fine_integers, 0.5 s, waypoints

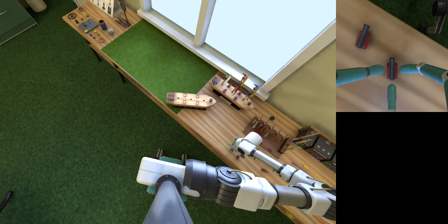R 289 -442 25, -1 0 -100, 51 86 -1, 31, tips 0 -22 199, 19 11 199, -19 11 199. Base. Camera 29 0 1194, 35 8 -93, 21 -98 -1
28896,-44224,2521,-8305,-30193,44,3072,0,-2185,19897,1861,1093,19937,-1905,1069,19932,0,0,0

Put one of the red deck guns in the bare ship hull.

28813,-44179,1585,-8306,-30200,47,3143,0,-2030,19980,1838,1073,19936,-1856,1043,19941,0,7,0
